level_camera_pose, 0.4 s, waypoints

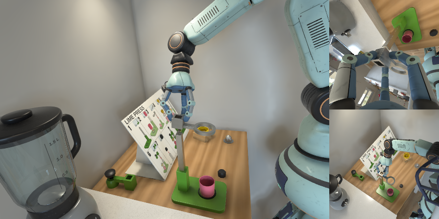R 20 264 562, -13 85 -51, 98 20 8, 33, tips 0 -27 145, 19 11 147, -20 15 147. Base. Camera 1402, -4 38 92, 99 11 0
R505566390487585449598520508033t500500500i500500500m500500500 B500500500

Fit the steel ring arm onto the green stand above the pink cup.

R505566389487585448598520509018t500512495m510483493
